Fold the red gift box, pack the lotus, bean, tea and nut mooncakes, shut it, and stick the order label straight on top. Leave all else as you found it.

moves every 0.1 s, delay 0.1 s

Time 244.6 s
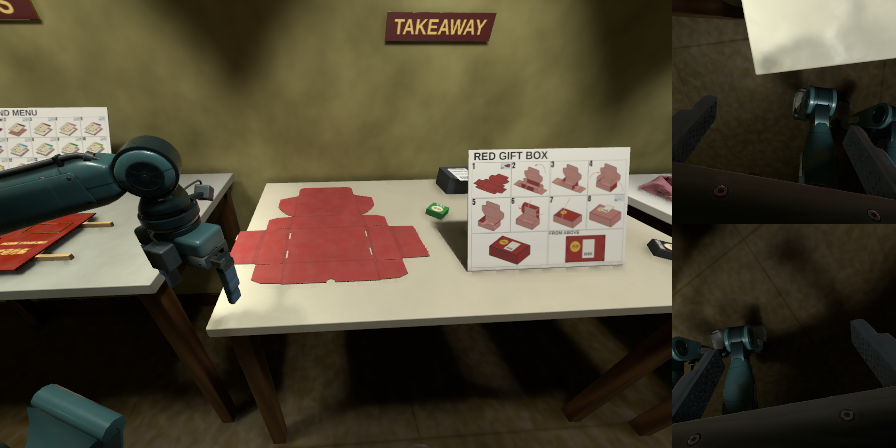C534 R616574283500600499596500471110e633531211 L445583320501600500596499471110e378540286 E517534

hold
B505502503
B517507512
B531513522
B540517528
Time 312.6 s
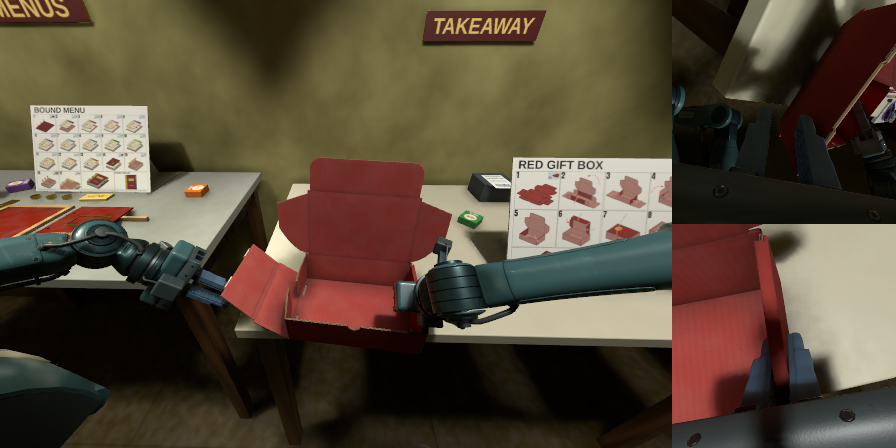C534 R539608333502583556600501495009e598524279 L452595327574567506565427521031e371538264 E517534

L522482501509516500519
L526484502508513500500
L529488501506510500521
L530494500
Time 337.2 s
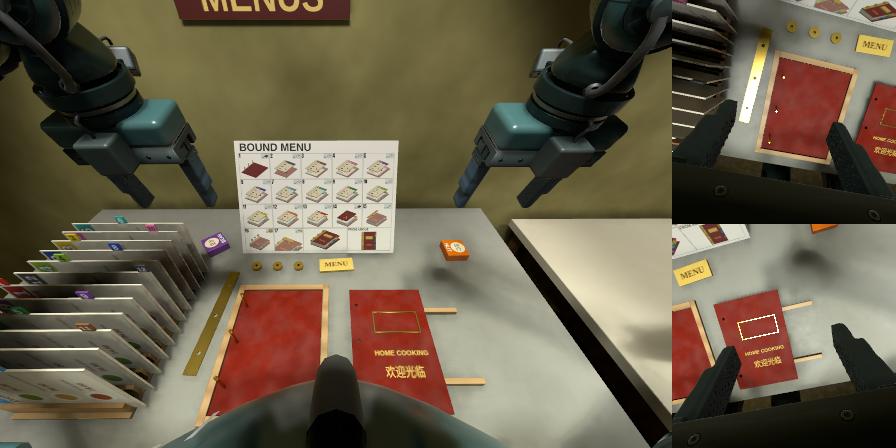C542 R554554318500598521600500500080e618505267 L446553317500598520600500501079e382528280 E500542

B508518500
B507515500
B505511500
B504508500
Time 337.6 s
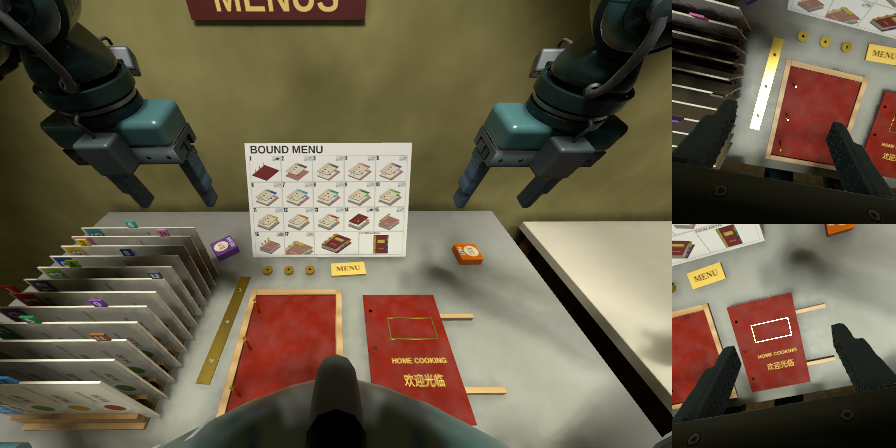C542 R554554318500598521600500500080e618505267 L446553317500598520600500501079e382528279 E500542

B502505500
hold
hold
hold
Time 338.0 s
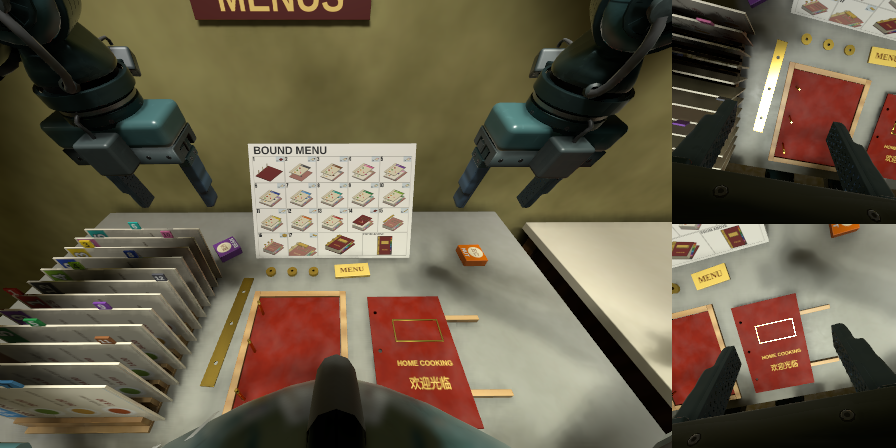C542 R554554319500598521600500500080e618505267 L446553317500598520600500501079e382528280 E500542

hold
hold
R509513508 L491506518498493499500
R518526516 L482511536495486498500
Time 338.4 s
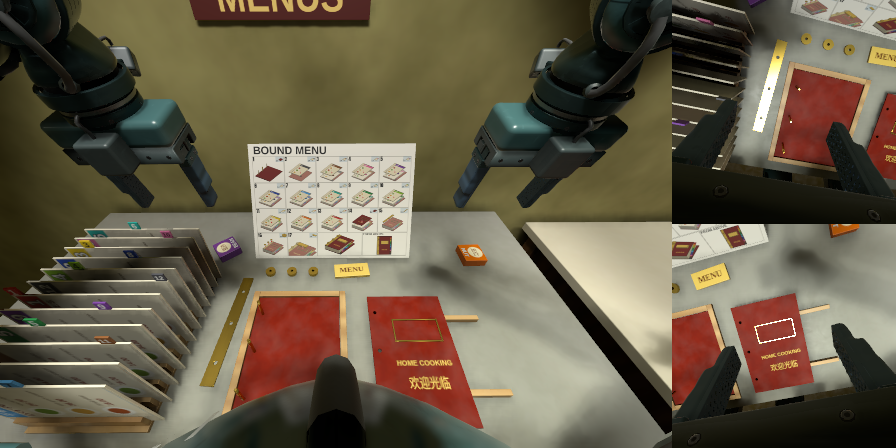C542 R555556320500598521600500500080e618506268 L444554320500598520600499504079e382528280 E500542

R522533520 L479515545493482498500
R522532520 L479514545494482498500
R522531519500499500500 L478514544494482499500
R521531519e505513501 L479515543495483499500
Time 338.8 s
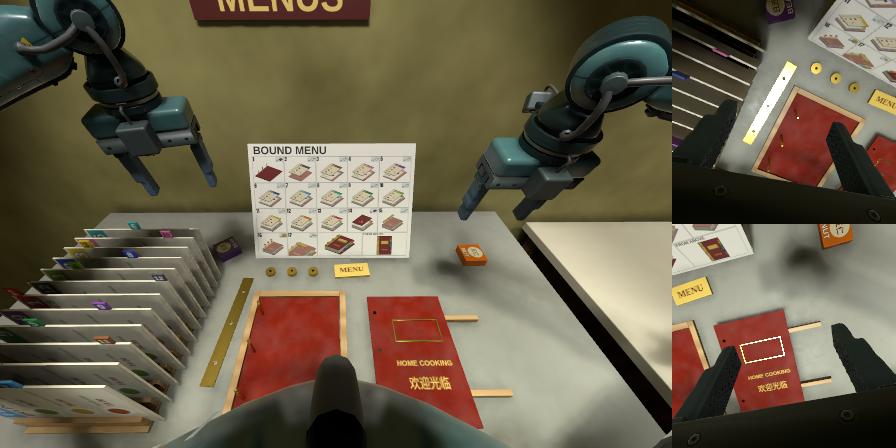C542 R564570328499598521600501501080e622514268 L435559339499600510595498530079e385531285 E500542

R521531519e503511502 L481518540495484498500
R521531519e503511502 L482521538496485498500
R521531519 L484525534496487499500
R521531519500499499500e503516505 L486528530497489499500
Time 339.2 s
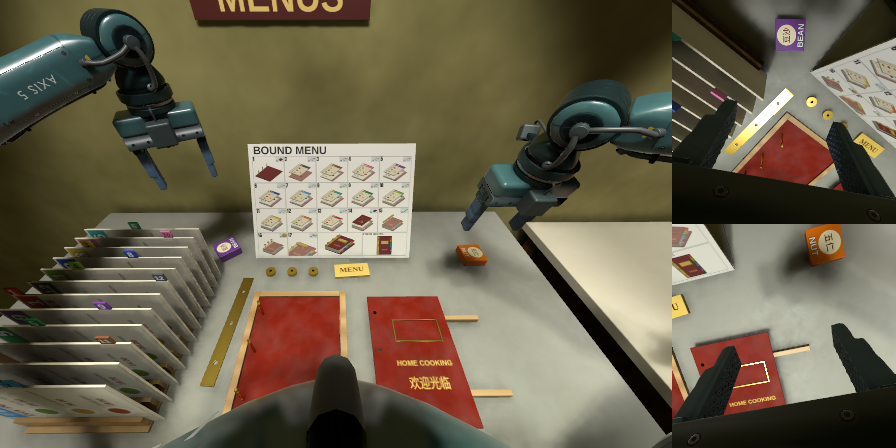C542 R573583336499598521600501501080e623519269 L428568355501600502587498550079e391534291 E500542

R522531519e503520506 L488532527497490499500
R522531519e501516506 L490536523498492500500
R522531519 L492540519499493500500
R521531518 L493543515499495500500
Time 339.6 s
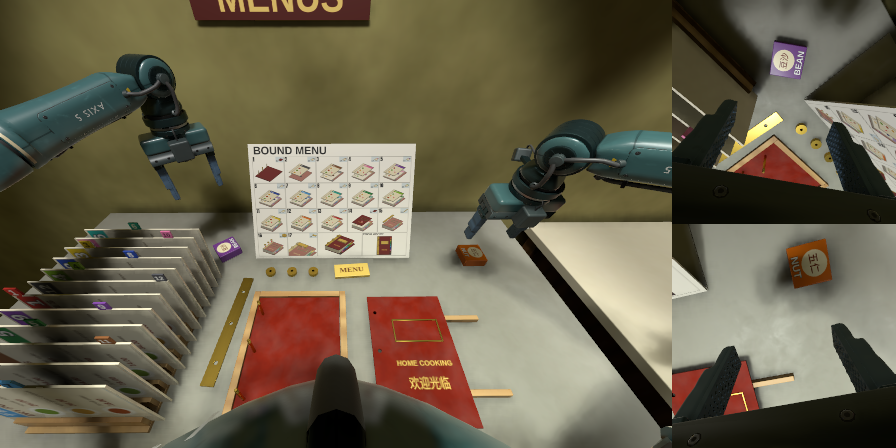C542 R582597344499598520600500502080e623526272 L424582365501600498580500560079e396539296 E500542

R521531519 L494548512499497500500
R520531519 L496551509500498500500
R521531519501499500500 L497552507
R520529517 L498549505500499500500
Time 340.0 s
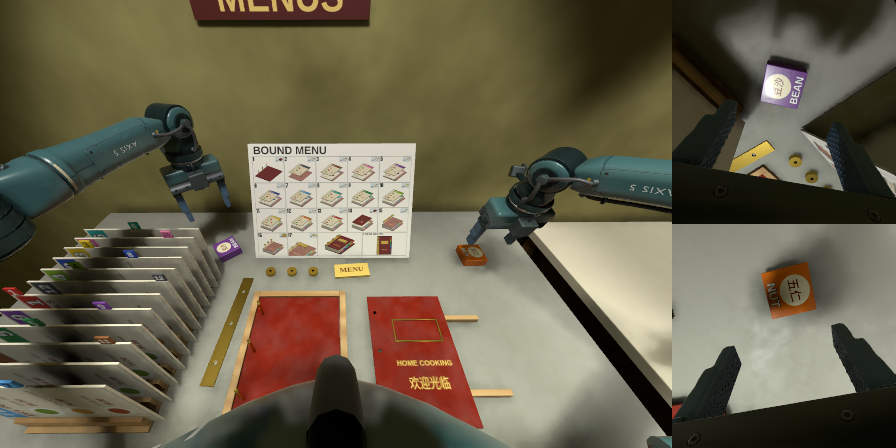C542 R591610352499598520600500503080e622531277 L422604369502600497577500563079e400548298 E500542

R512518511 L499531503
R504506504 L499511501
hold
hold
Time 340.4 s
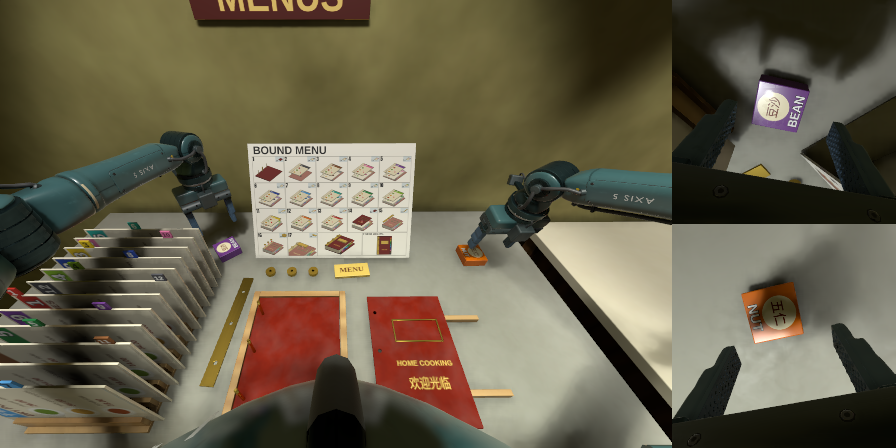C542 R594615355499598521600500503080e621533279 L421612370502600497577500564079e402551299 E500542

hold
hold
R497512507 L503515496
R494525514500500500497 L505530493
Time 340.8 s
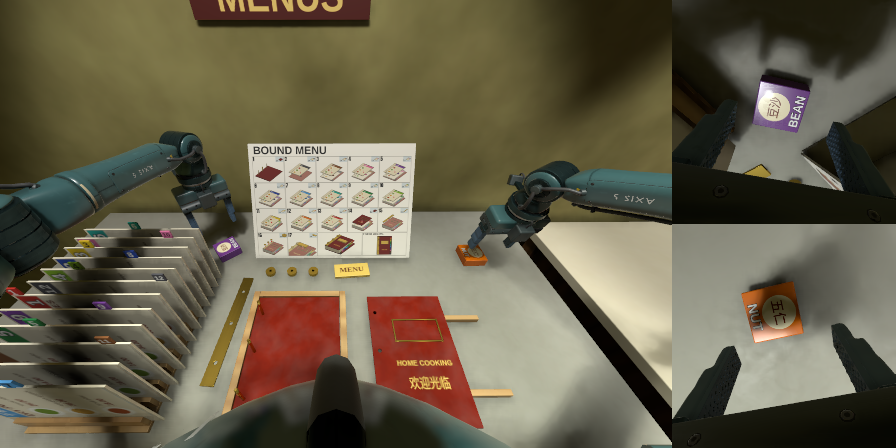C542 R593616356499598521600500503080e620534280 L422614369502600498577500564079e401552299 E500542

R494532516 L504536493
R495530513 L503533495500500500497
R497527507500501500500e488510514 L503530495
R498524504 L502526497
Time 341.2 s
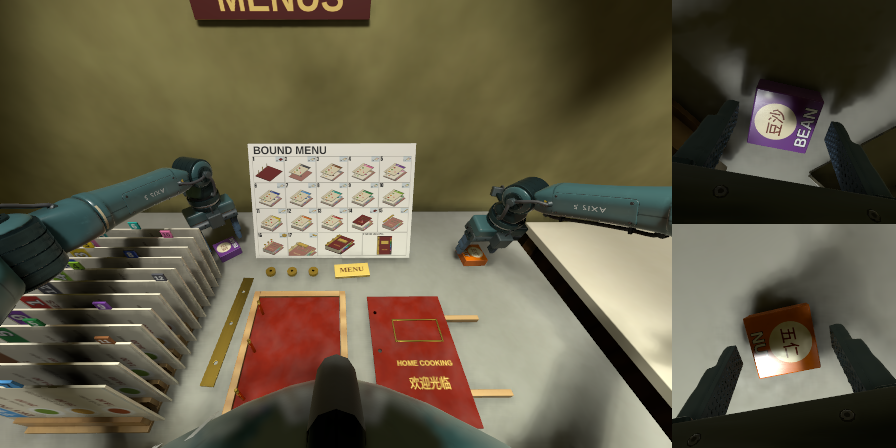C542 R591629361499598521600500502077e614540287 L423628367502600497577500564076e402559298 E500542

R499515502 L500516499
hold
hold
R500499500500500500497 L501499500500500500497
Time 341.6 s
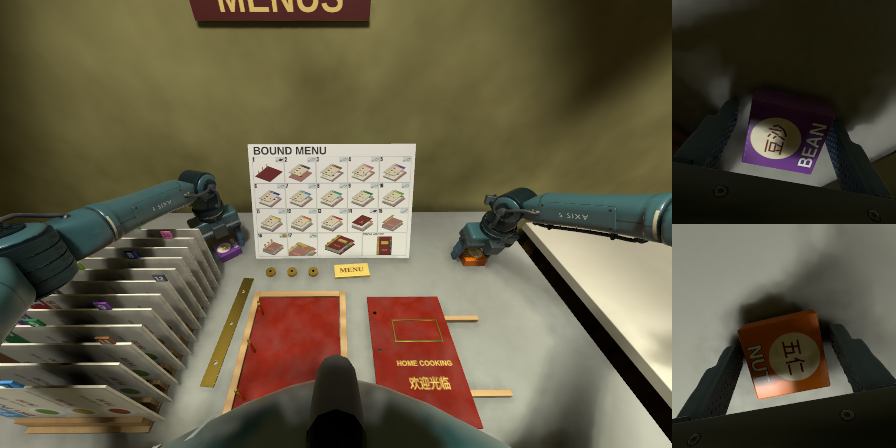C542 R591633362499598521600500502077e612542289 L424632366502600497577500564076e403561298 E500542

R501500501500500500496 L500500500500500500496
hold
R500500500500500500497 L500500500500500500497
hold
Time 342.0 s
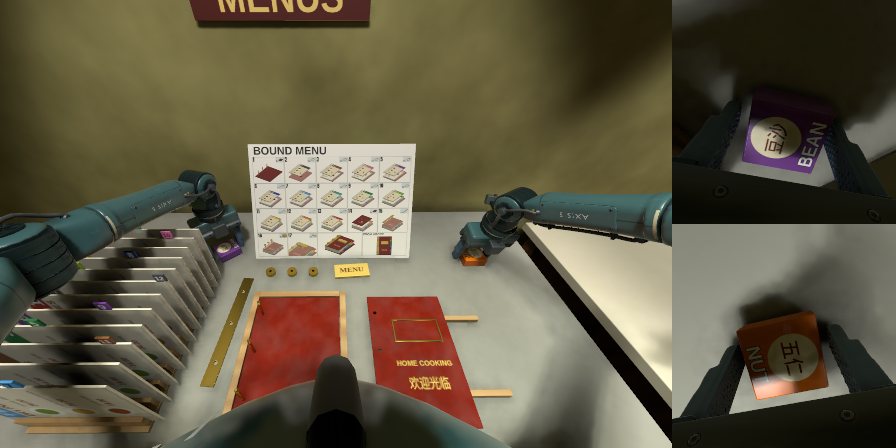C542 R591633362499598521600500502070e612542289 L424632366502600497577500564069e403560298 E500542

R499500500500500500497 L500500500500500500497
hold
R500500500500500500497 L500500500500500500497
hold
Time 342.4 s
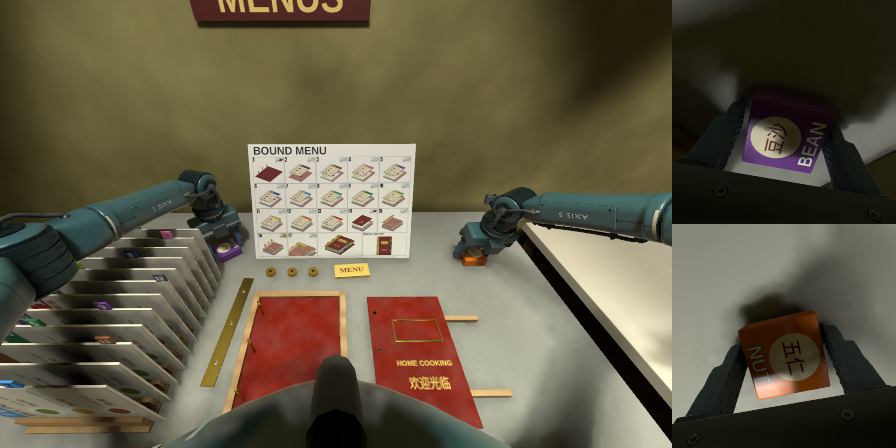C542 R591633362499598521600500502064e612542289 L424632366502600497577500564063e403560298 E500542

R500500499500500500497 L500500500500500500497
hold
R500500500500500500497 L500500500500500500497
hold
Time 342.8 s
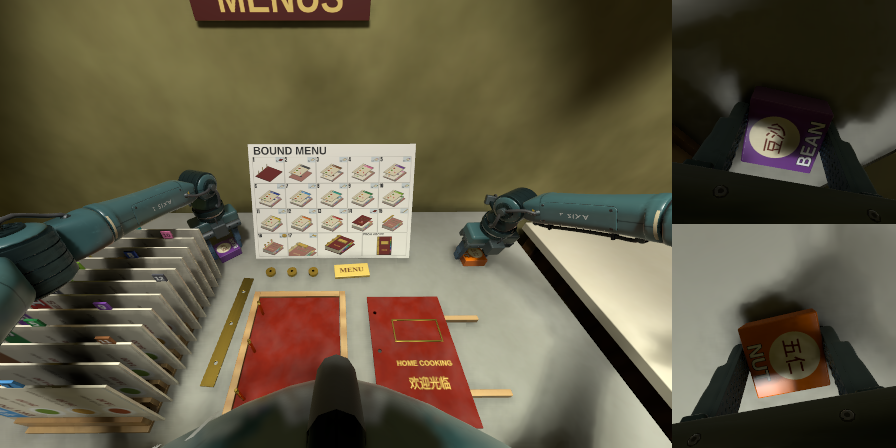C542 R591633362499598521600500502058e613542289 L424632366502600497577500564058e403560298 E500542

R500500500500500500497 L500500500500500500497
R500500500
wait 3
R499483498 L500482500
R498465495 L500464501
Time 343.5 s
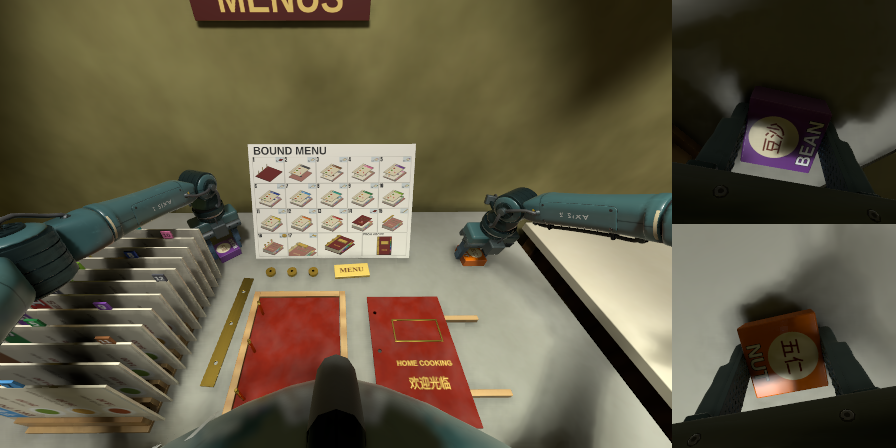C542 R591631361499598520600500502057e613540288 L424630366502600497577500564057e402559297 E500542

R495455491 L500452501
R491458487 L500453500
R486458484 L500450501
R482458480e509480484 L500448501
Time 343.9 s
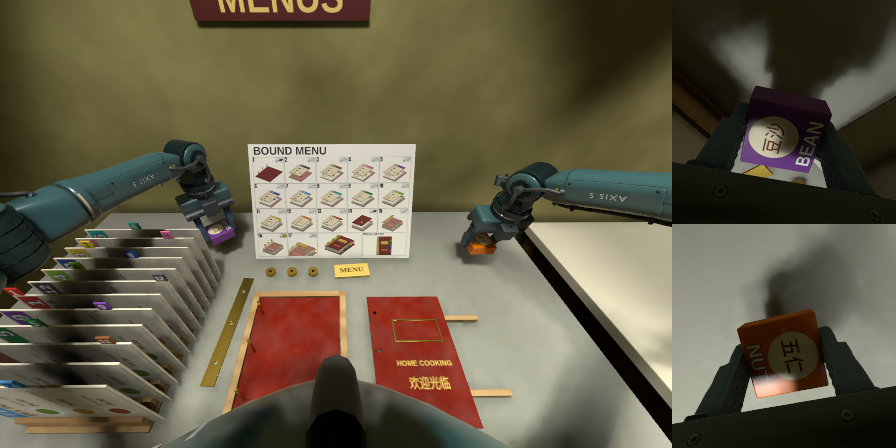C542 R587613356499598521600500502057e618532281 L423610367502600498577500564057e399551297 E500542

R479458476e507480485 L501445501
R476459473e507482484 L501444500
R474458472 L502443497500501499500
R474458472 L504446493
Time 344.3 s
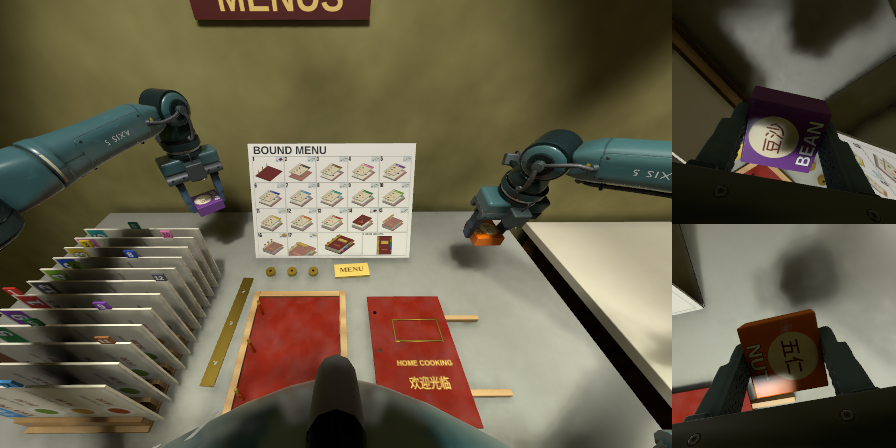C542 R578594345500598521600500502057e621524274 L424586366502600498577500563057e398540297 E500542

R474458472 L506448488500501500500
R473459472500501500500 L508451483500503500500e495476494
R473458472 L511457476500506500500e490476489
R473458472 L513468469500510500500e486479485
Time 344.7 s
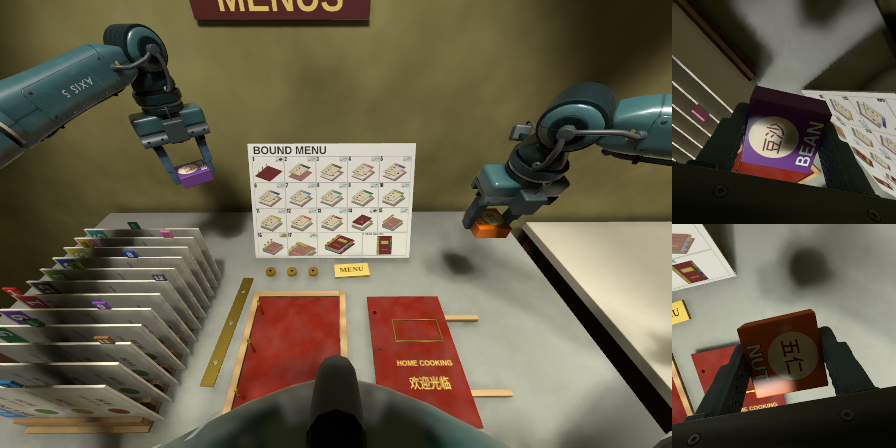C542 R567577333500598522600499501057e622518270 L427565359502600498580500560057e396531295 E500542

R473458473499500501500 L515479462500514500500e483482482
R474459473 L517487457499517500500e483488482
R476461474 L519490455499519500500e484494483
R479467478 L519491455500520500500e486489482
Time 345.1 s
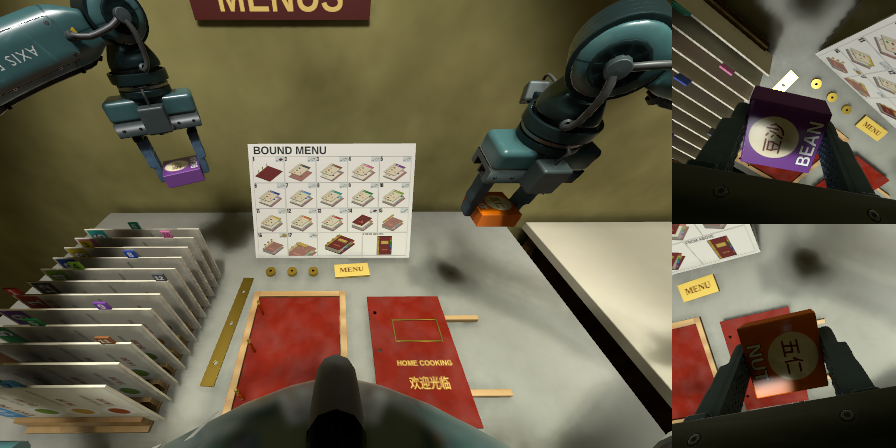C542 R556559322500598521600500501057e619510269 L434558342501600498592500539057e389525287 E500542

R487480487 L519491454500520499500e488489483
L519491453499520499500
R500500500 L520491453499520500500
L518492458499519500500
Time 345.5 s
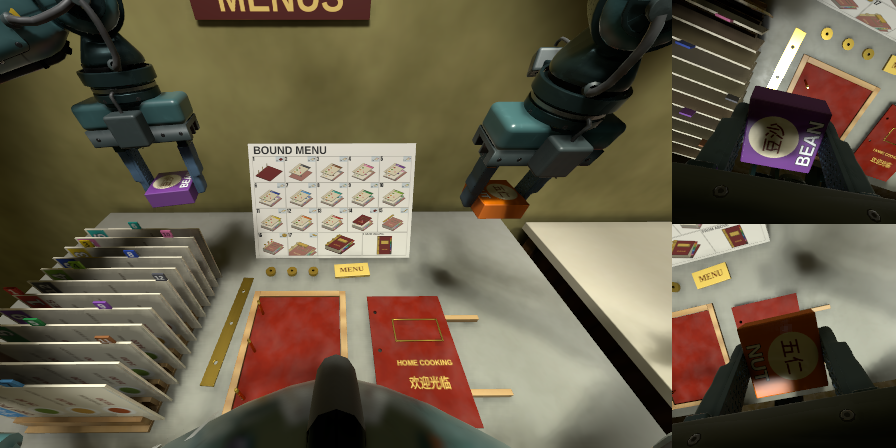C542 R553554319500598521600500501057e618507269 L442554322500600498599500511057e384522281 E500542

L511495473499512500500
hold
hold
L501500501499500499500
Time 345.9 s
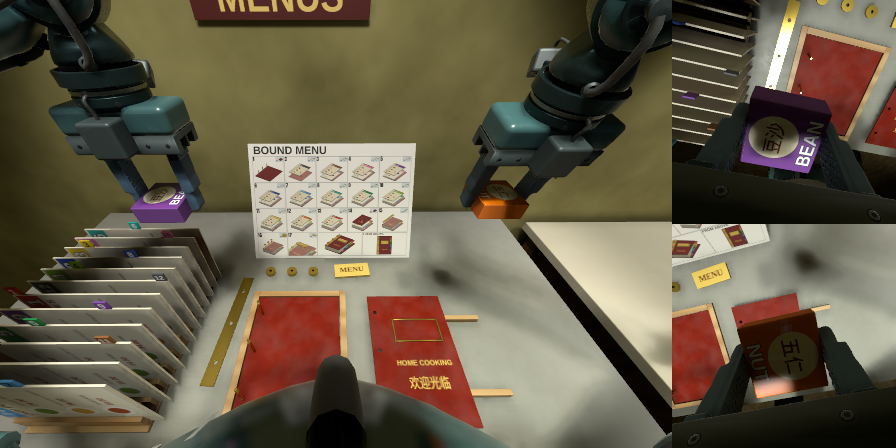C542 R553554319500598521600500501057e618507269 L444553315499600497600501501057e384521280 E500542

L501500500
hold
B499498500
B498496500
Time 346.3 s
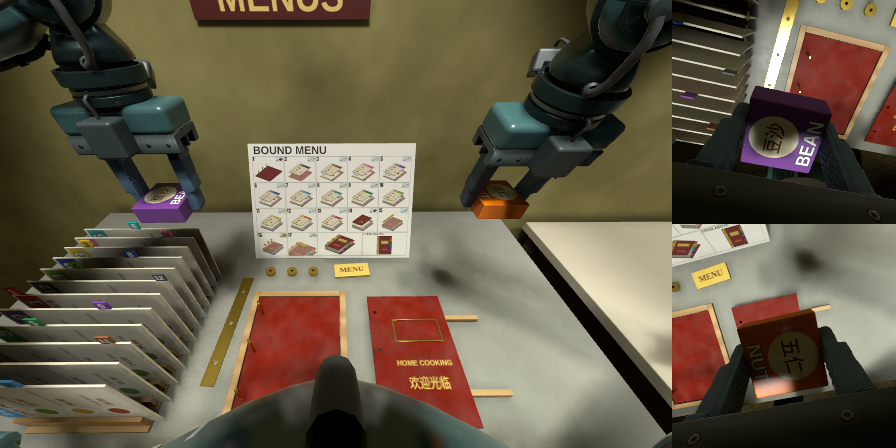C542 R553554319500598521600500501057e618507269 L445553315500600496600500501057e384522280 E500542

B497493500
B496489500
B494486500
B493483500
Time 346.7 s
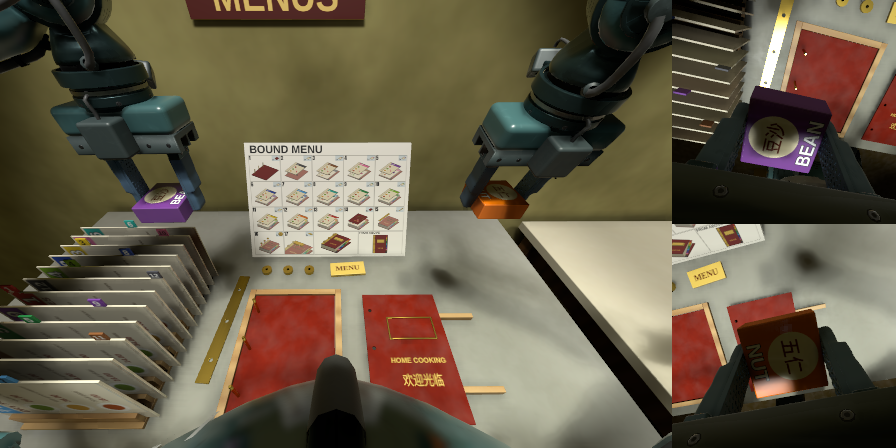C542 R553554319500598521600500501057e618507269 L445553315500600496600500501057e384522280 E500542

B492481500
B490478500
B489476500
B489473500
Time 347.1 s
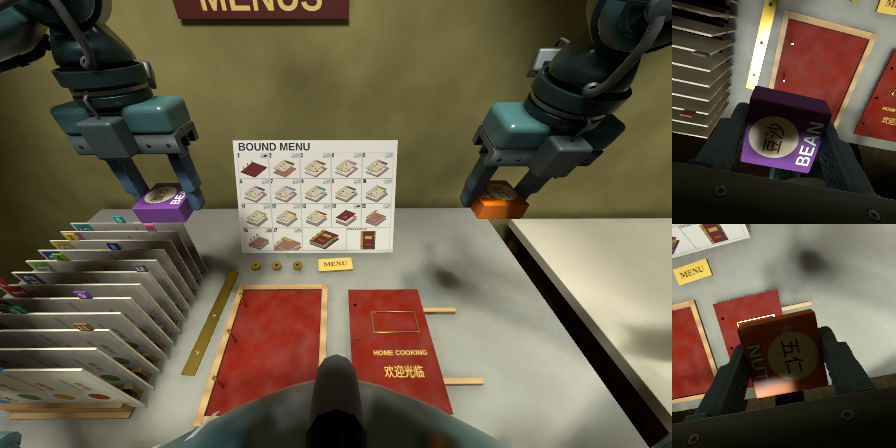C542 R553554319500598521600500501057e618507269 L445553315500600496600500501057e384522280 E500542

B488471501
B487469501
B486467500
B485466500
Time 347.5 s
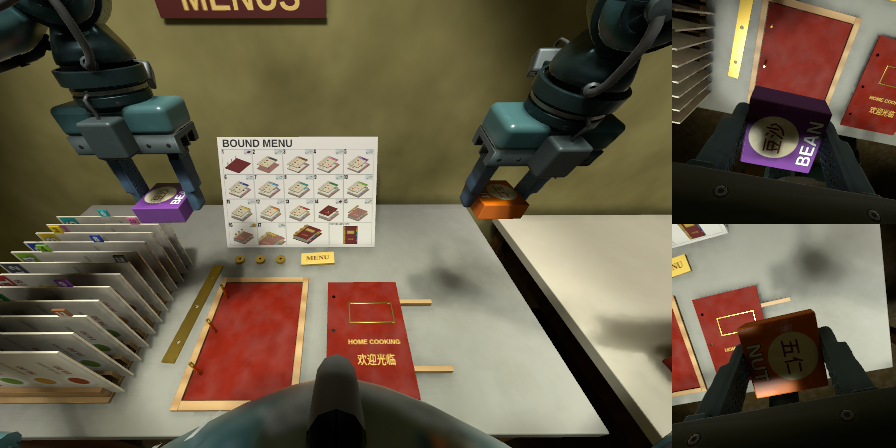C542 R553554319500598521600500501057e618507269 L445553315500600496600500501057e384522280 E500542

B484464500
B483462500
B484462500
B484461500
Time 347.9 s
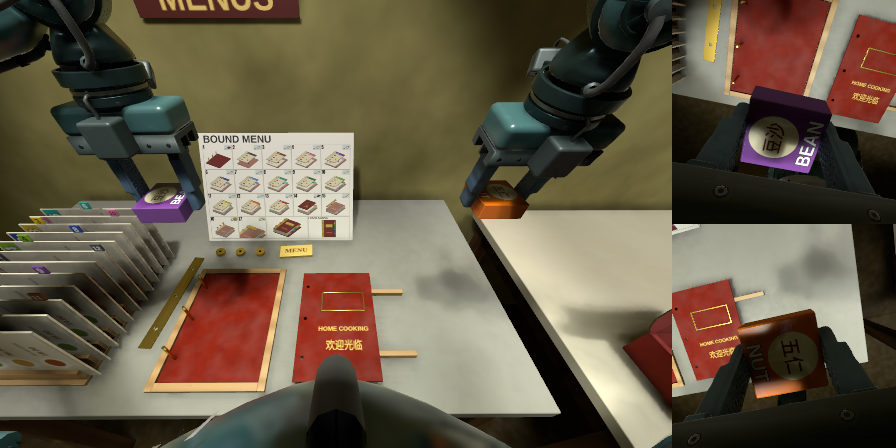C542 R553554319500598521600500501057e618507269 L445553315500600496600500501057e383522280 E500542

B483460501
B482459501
B482459500
B483460500
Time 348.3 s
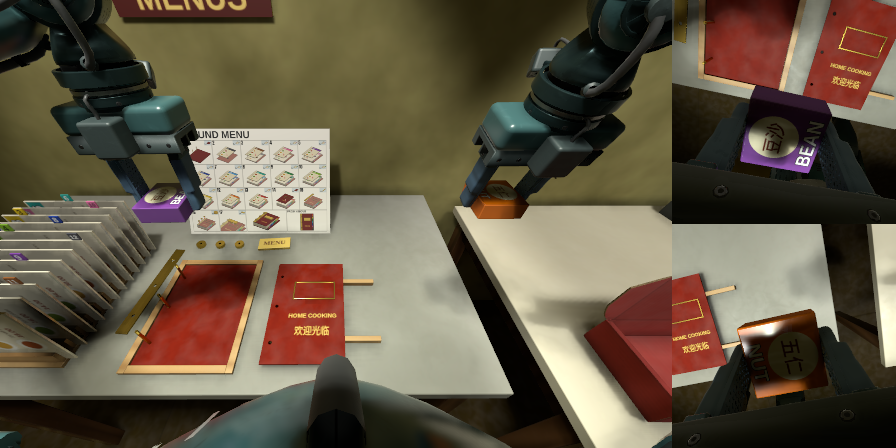C542 R553554319500598521600500501057e618507269 L445553315500600496600500501057e384522280 E500542

B483460500
B483460500
B483461500
B484462501
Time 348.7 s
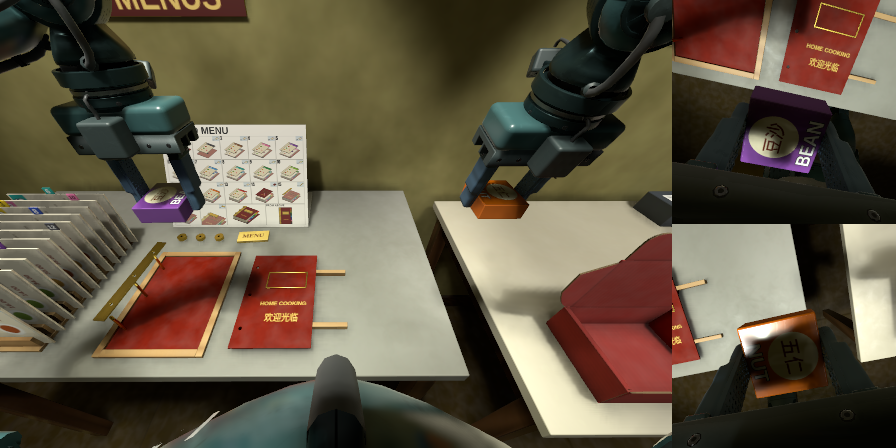C542 R553554319500598521600500501057e618507269 L445553315500600496600500501057e384522280 E500542

B485464501
B485466500
B485467500
B486469500
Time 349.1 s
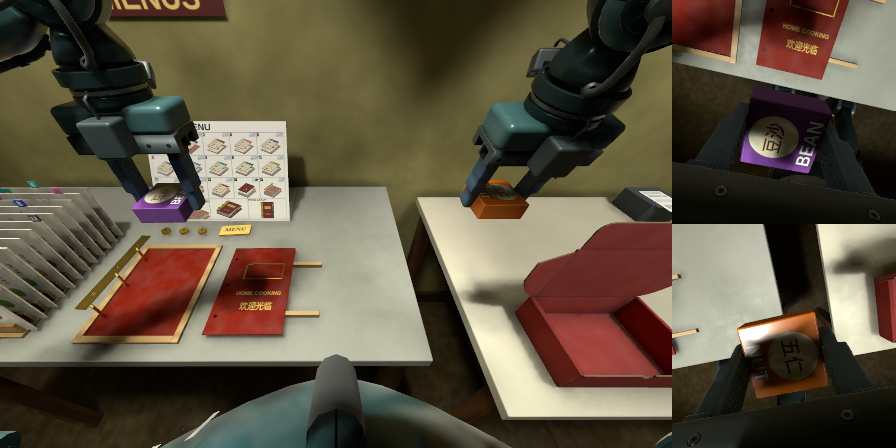C542 R553554319500598521600500501057e618507269 L445553315500600496600500501057e384522280 E500542

B488471500
B489473500
B490475500
B490478500
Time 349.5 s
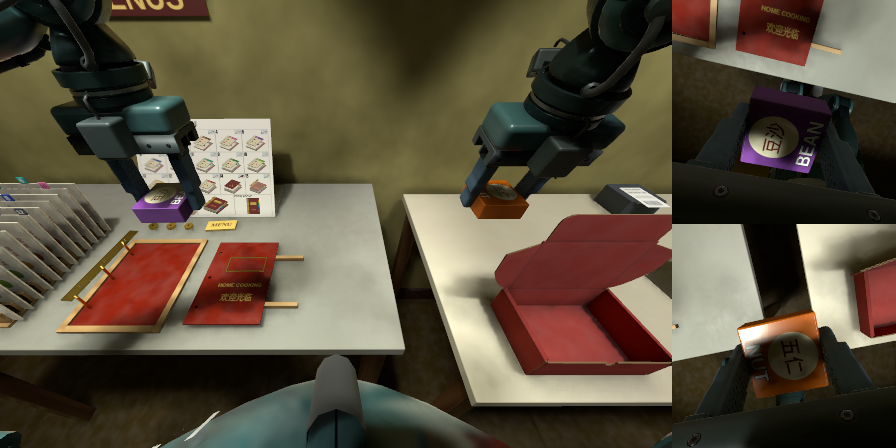C542 R553554319500598521600500501057e618507269 L445553315500600496600500501057e383522280 E500542

B491481500
B493484500
B495486500
B496489500
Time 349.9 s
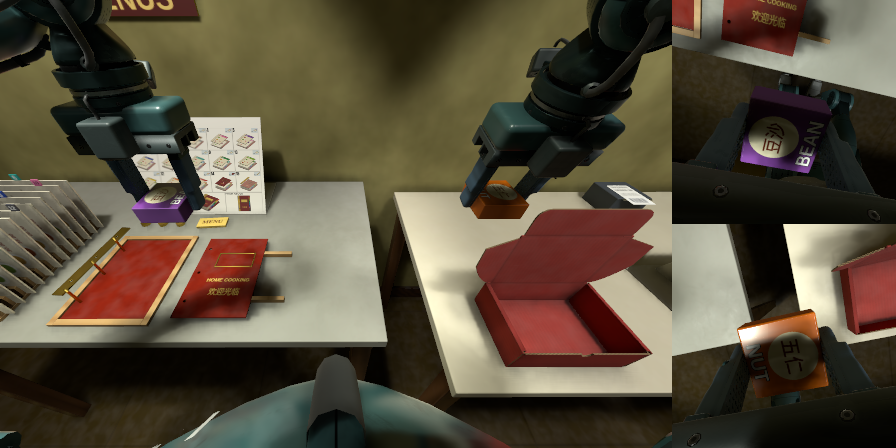C542 R553554319500598521600500501057e618507269 L445553315500600496600500501057e384522280 E500542

B497493500
B498496500
hold
B499498500
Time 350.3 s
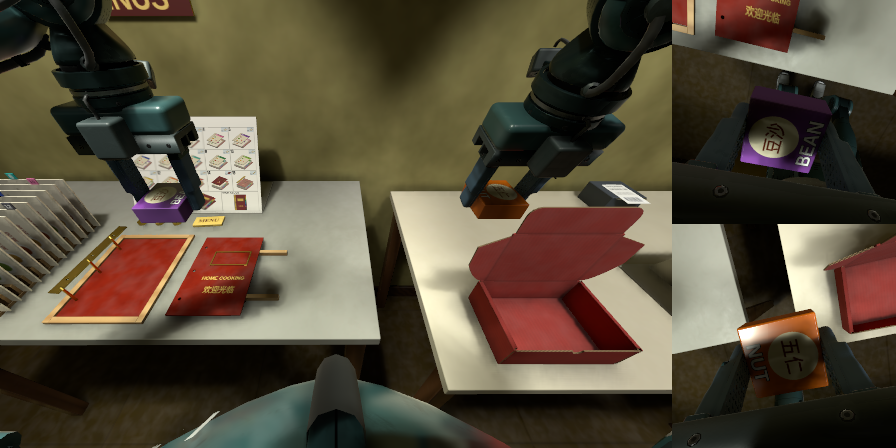C542 R553554319500598521600500501057e618507269 L445553315500600496600500501057e384522280 E500542

B498495500
B498492500
B497489500
B496486500
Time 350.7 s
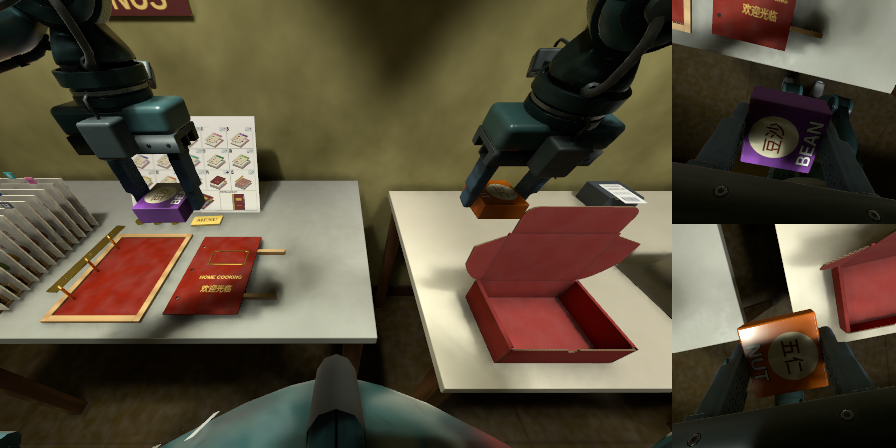C542 R553554319500598521600500501057e618507269 L445553315500600496600500501057e384522280 E500542

B495483500
B495481500
B494479500
B493476500
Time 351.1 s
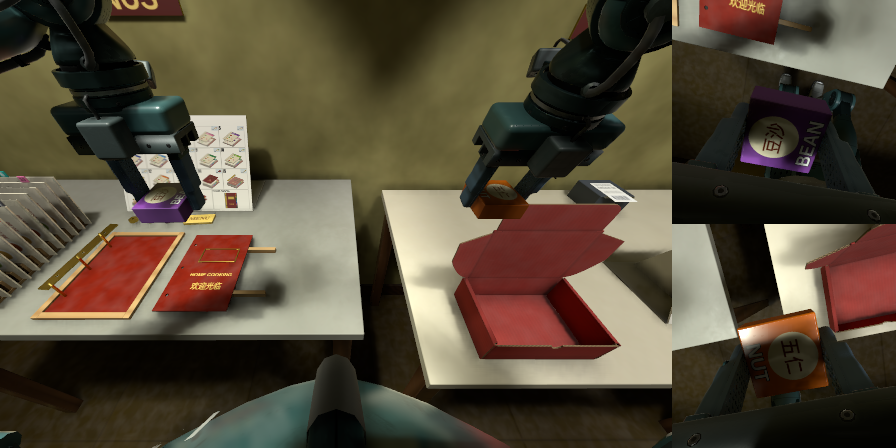C542 R553554319500598521600500501057e618507269 L445553315500600496600500501057e384522280 E500542

B493473500
B492471500
B492470500
B491468501
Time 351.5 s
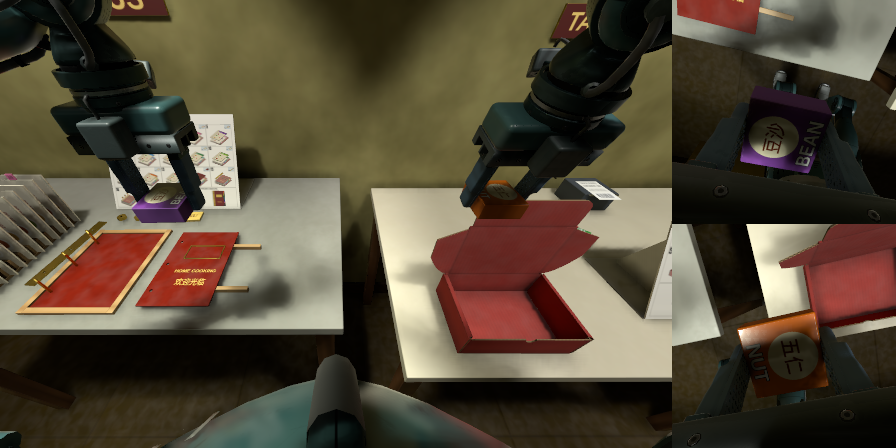C542 R553554319500598521600500501057e618507269 L445553315500600496600500501057e384522280 E500542

B491466501
B490464500
B490463499
B489462500
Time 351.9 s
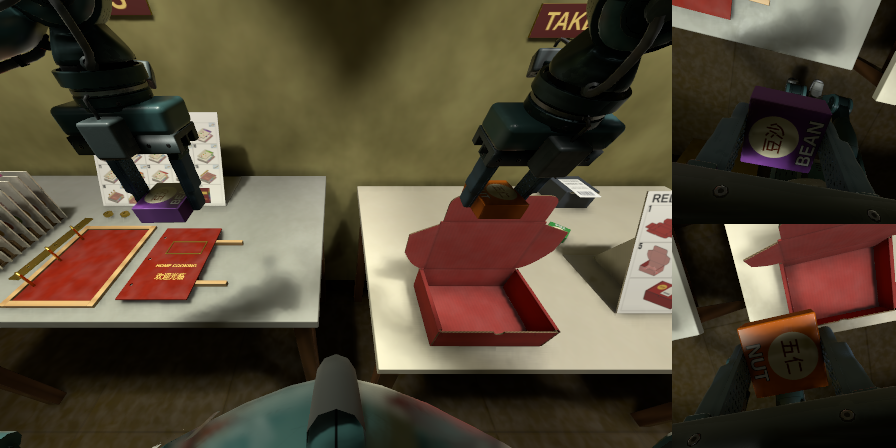C542 R553554319500598521600500501057e618507269 L445553315500600496600500501057e384522280 E500542

B489461500
B489460500
B489460500
B489459500
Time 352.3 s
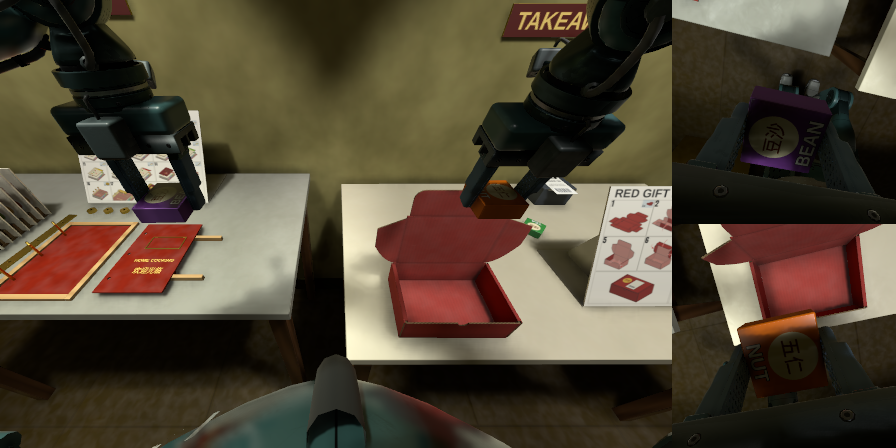C542 R553554319500598521600500501057e618507269 L445553315500600496600500501057e384522280 E500542

B489459500
B489459500
B488460500
B489461500
